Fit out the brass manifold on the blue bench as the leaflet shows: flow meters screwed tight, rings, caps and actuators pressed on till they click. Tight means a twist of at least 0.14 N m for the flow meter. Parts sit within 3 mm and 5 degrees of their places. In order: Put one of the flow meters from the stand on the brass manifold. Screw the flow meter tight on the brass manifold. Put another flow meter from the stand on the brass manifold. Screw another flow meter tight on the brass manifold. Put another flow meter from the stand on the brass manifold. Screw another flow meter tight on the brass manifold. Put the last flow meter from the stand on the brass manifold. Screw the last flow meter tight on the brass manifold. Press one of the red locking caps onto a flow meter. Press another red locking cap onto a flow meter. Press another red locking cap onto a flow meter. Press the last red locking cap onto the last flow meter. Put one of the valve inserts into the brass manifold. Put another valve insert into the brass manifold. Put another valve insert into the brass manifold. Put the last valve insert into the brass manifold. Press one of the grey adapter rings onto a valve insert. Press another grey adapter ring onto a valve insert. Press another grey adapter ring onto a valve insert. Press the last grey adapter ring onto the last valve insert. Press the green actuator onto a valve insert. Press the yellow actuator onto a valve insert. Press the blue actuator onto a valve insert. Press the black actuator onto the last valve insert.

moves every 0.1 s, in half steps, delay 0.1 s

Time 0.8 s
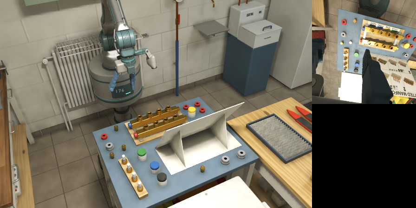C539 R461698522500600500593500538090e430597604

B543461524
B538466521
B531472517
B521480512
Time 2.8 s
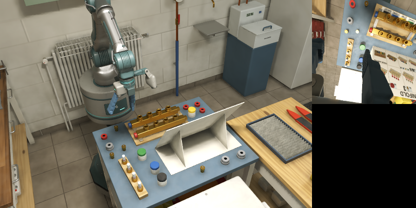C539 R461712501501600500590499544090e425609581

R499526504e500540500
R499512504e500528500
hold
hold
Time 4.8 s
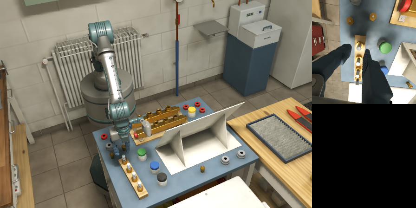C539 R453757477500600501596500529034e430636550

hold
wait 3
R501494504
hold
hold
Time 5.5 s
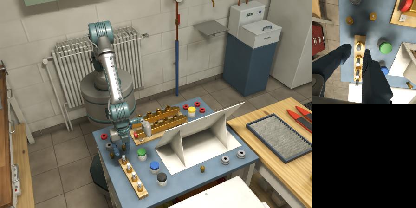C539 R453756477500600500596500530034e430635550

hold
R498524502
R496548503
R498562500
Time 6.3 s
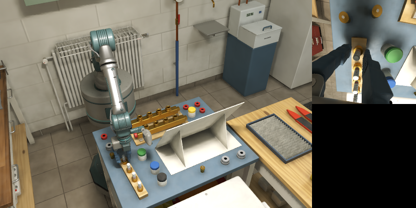C539 R453773477500600501596500529034e432644543

R494504501
hold
hold
hold
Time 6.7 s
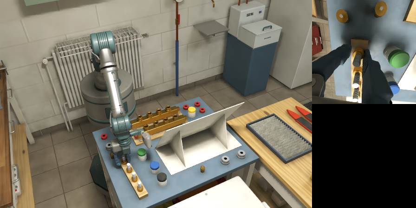C539 R452775477500600501596500530034e431644542

R500498500498500500480
hold
hold
hold
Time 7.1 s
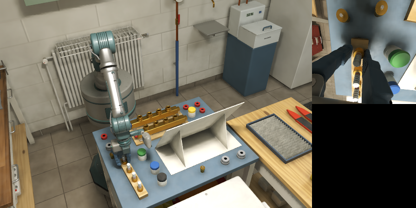C539 R452775477500600500596500529026e431644542

hold
hold
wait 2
R501472504500498500500
R501450504500494500500
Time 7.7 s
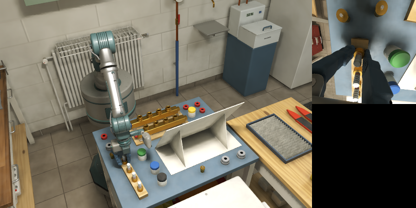C539 R452774477500600500595500530026e431643543

R505446507500480500500
R510458515500460500500
R515464518500440500500
R517466524500428500500
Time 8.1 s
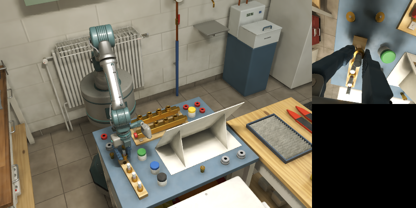C539 R454764479500600499583500556026e431638549

R522470529502418500500
R527472535502412500500
R533474538502410500500
R538474541500410500500
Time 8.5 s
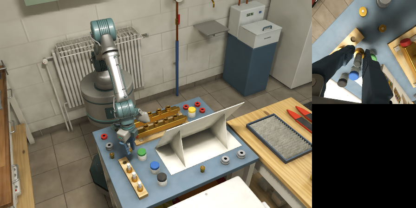C539 R459758486501600500533500595026e433633554

R547476548500410502500
R556474555500410502500
R569474565500410502500
R576472572500410502500
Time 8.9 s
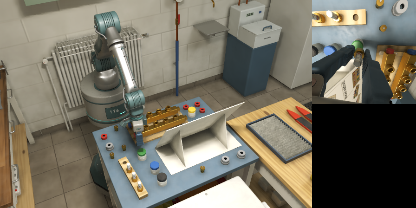C539 R471754498499600499466501594026e438628563

R575472577500410502500
R571474577502410500500
R567478576502410500500
R563486574502412500500
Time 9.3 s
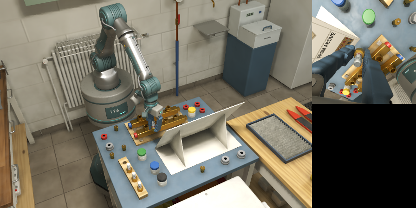C539 R487749514499600498414500551026e443624573

R565490576504412499500
R565496578504410499500
R565500578502410498500
R563504576502414498500
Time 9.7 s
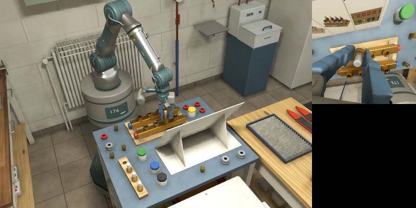C539 R501748531499600499401499486026e448622581

R557510565502426500500
R546518554502440500500
R531524538502458498500
R515524522502476498500
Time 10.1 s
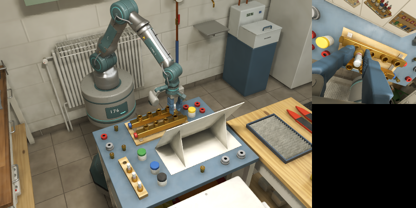C539 R512752543499600499418499443026e455624585

R505514509502490498500
hold
R496496503500500500500
hold
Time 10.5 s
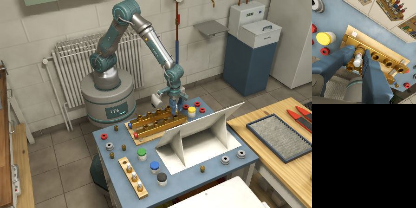C539 R513754544500600500421500439026e456625584

R496498501
R494510501
R490524503
R492528503
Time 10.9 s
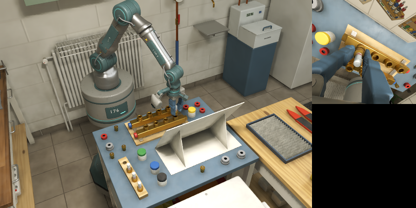C539 R512757544500600500421500439026e457626583

R494524503
R498512502
R496502503500508498500
R495502507500548500500
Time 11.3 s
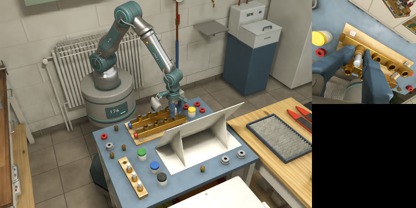C539 R512760545500600500419500441026e458627582

R493502511500592500500
R494502513500612500500
R496502515500616500500
R500502514500618500500
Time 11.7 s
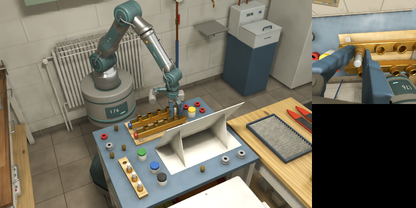C539 R511760547500600500401500513026e458626584

R502502514500618500500
R504502512500616500500
R505502509500616500500
R505502507500618498500
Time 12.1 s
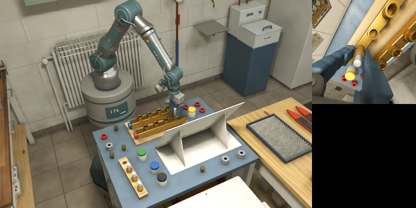C539 R513760549500600500446500584026e459626585

R507502505498618498500
R506502503498618500500
R506502501498618500500
R506500499498618498500
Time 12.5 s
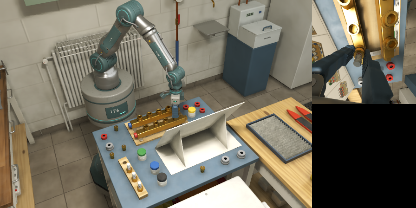C539 R516760549500600500530500595026e460627585

R504500497498616498500
R503500494498616500500
R501500494498618500500
R499500492498618500500
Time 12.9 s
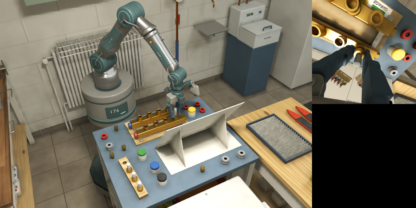C539 R518760548500600501592499538026e461628584

R495500493498618500500
R493500493498618500500
R491500493498618502500
R489500493498618502500
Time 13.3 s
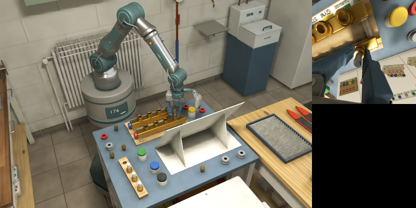C539 R517761545501600501589500454026e461629582

R487500496498618502500
R486500498498618502500
R486500500498618502500
R484500502500618502500
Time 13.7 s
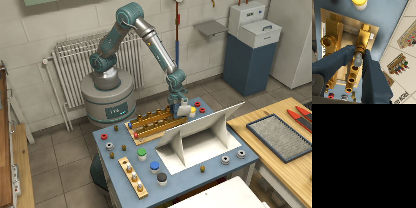C539 R515761543501600500521500402025e460628582

R484500504500610502500
R491500505500568502500
R495500505500526502500
hold
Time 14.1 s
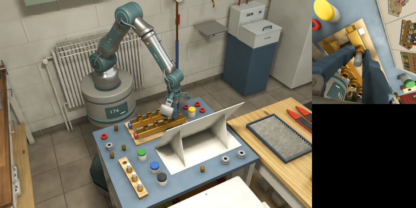C539 R513761543501600500469500405025e459628582

hold
R498498500500500500500
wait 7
R498496500500500500510
R498498500500500500508
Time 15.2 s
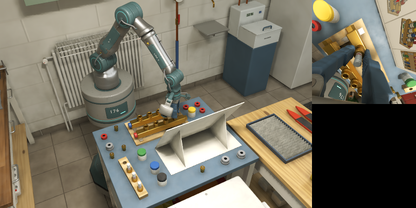C539 R513761543501600500469500405026e459628582

hold
hold
hold
R500496500500468502500
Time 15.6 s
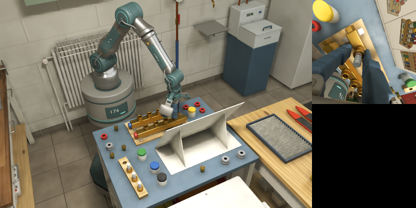C539 R513761543501600500469500405034e459628582

R506496497500422502500
R512496496500392500500
R512498500500382500500
R509498507502382500500
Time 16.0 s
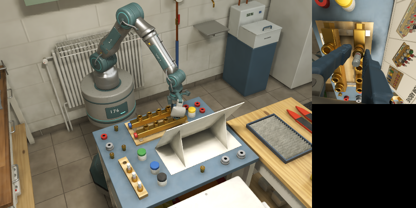C539 R516761543499600500539500408034e461629581

R510498513502382500500
R508496513500382498500
R506496515500382498500
R500496516502382500500
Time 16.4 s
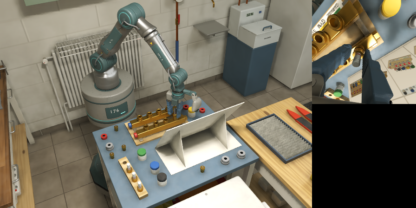C539 R518760545500600499596500472034e462629583

R498498516502382500500
R494498517502382500500
R490498517502382500500
R488496514500384500500
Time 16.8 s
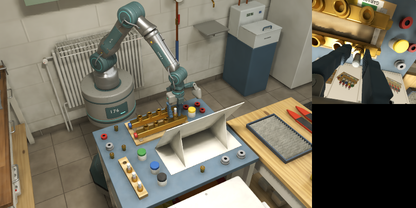C539 R517761549500600500582500557034e461628584

R485496510500384500500
R483498508502382500500
R482498504502382500500
R482498500500382500500
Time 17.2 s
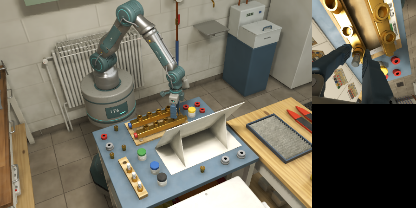C539 R515761550500600500508500600034e460627585

R482498498500382502500
R483496496500382502500
R485496492500384500500
R489496491500414500500
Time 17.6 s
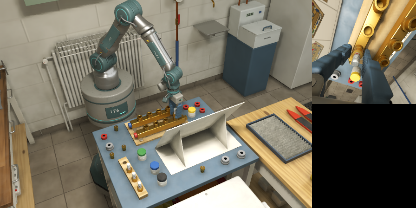C539 R511760549500600500428501569034e458626585

R495498495500460502481
R500498498
R500498500
hold
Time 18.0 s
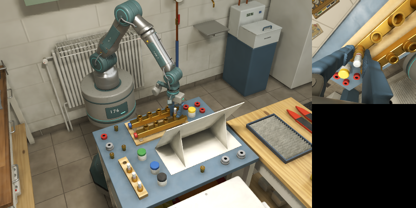C539 R512761548499600500416499555026e458626584

R496498503500502498500
R499498504500532498500
R501498508498580498500
R505498509498610498500
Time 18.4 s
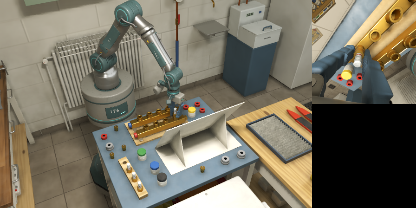C539 R512761549499600500434500575026e459626585

R507498507500618498500
R509498505500620498500
R510498503498620498500
R510498499498620498500
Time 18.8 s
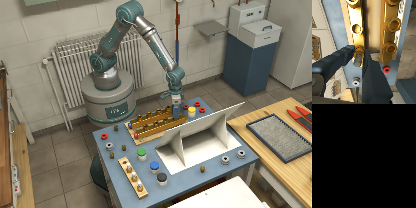C539 R515761550499600501516499599026e460627585

R507498495498620498500
R507498493496620499500
R505498491496620501500
R500498488496620501500
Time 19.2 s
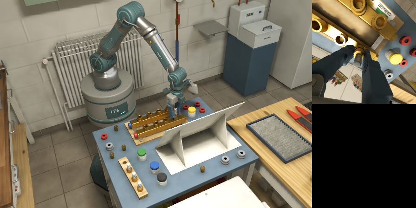C539 R517761548500600501587499550026e461628584

R498498488496620501500
R494498487496620501500
R492498487498620502500
R488498489498620502500
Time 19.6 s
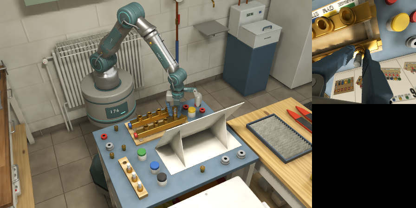C539 R518761545501600501593499463026e461629582

R486498490498618502500
R485498492498618502500
R483498494498620502500
R482498498500620502500
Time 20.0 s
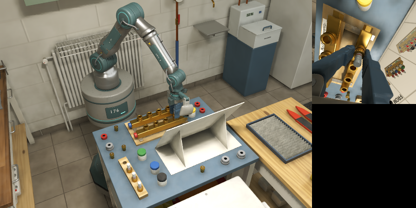C539 R516761543501600500531500405026e460628582

R480498501500618502500
R484496502500588502500
R490496501500542502500
hold
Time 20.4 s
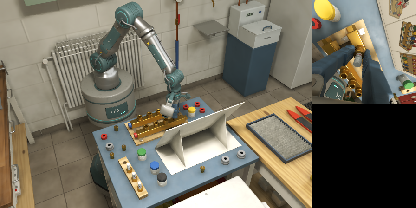C539 R514761543501600500470500405026e459628582

R494496501
R494496501500500502510
R494496501500500502508
hold
hold
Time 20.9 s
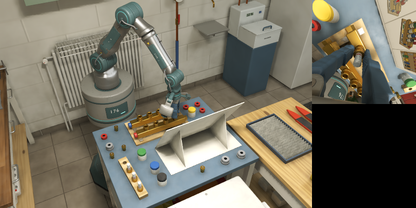C539 R513761543500600500469500405034e459628582

R498498502
R502498500500470500500
R508498497500422500500
R514498498500390500500
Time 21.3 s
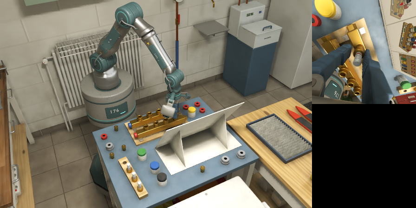C539 R514761543500600500496500400034e460628581

R514498502502382500500
R511498507502382500500
R510498511500382500500
R508496513500382498500
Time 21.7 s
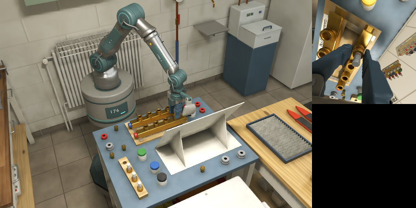C539 R517761544499600500575500434034e462629582

R506496515502382500500
R500496516502384500500
R498498516502384500500
R494498517502382500500
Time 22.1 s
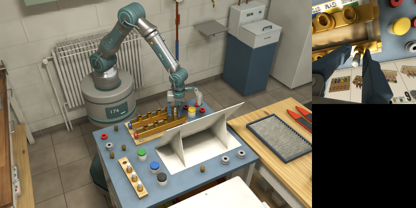C539 R518761547500600500599500516034e462629583

R490498515502382500500
R488496514502382500500
R485496512502382500500
R483498508500382500500
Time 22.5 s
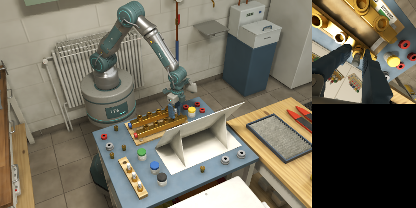C539 R516761550500600500550500587034e461628585

R482498504500384500500
R482496500502384500500
R482498498502382500500
R483498494500382500500
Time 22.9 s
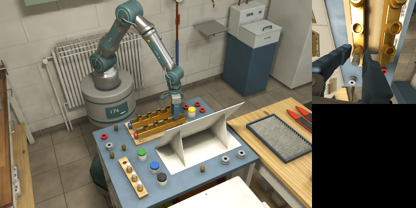C539 R513761550500600500464500593034e459626585

R485496492500382500500
R489496493500414502500
R495498495500462502481
R500498498
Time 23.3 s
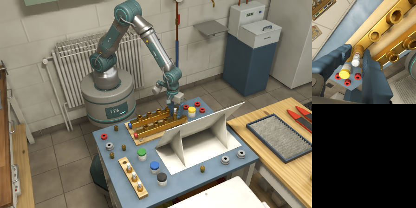C539 R511761549500600500417500556034e458626584

R500496500500500500500
hold
hold
R499496504498532498500
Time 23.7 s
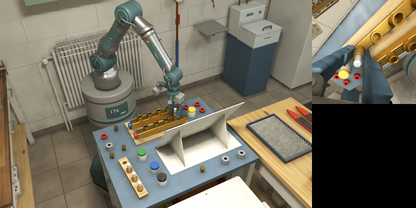C539 R512761548499600500417499555026e459626584

R503496508498578498500
R507496509498610498500
R509496507498618498500
R509496505498618498500
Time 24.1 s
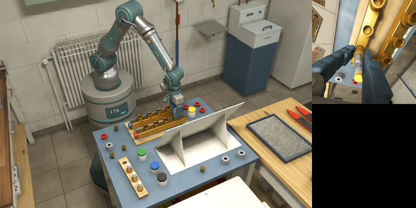C539 R514761550499600500473499596026e460627585

R510496503498618498500
R510496499498618498500
R508496497496618499500
R507496493496618499500
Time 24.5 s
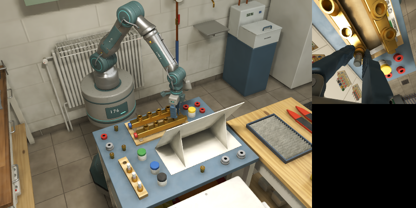C539 R516761549500600501558499582026e461628584

R505496491496620501500
R503496490496620501500
R498496488496618501500
R496496488496618501500
